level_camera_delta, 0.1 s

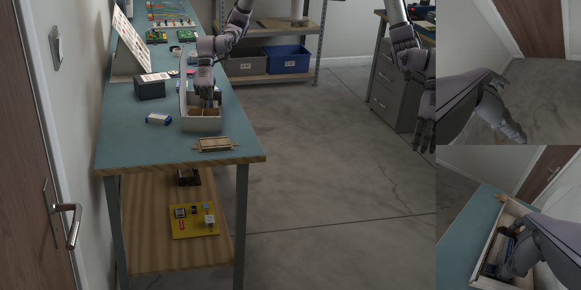R -24 727 1570, 10 99 -1, -15 0 -99, 47, tips 14 4 125, 24 88 126, 5 45 63, -12 42 56, -28 39 51. L 583 625 1108, 0 100 0, 36 0 93, 96, tips 15 12 123, 26 -105 124, 5 -106 125, -16 -106 122, -40 -102 103. Base. Camera 771, 0 51 86, 100 0 0

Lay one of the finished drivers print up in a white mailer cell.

R500506500500500500485t502518500i498482499m500500500r500499500l500500500 L500500500 B500500500
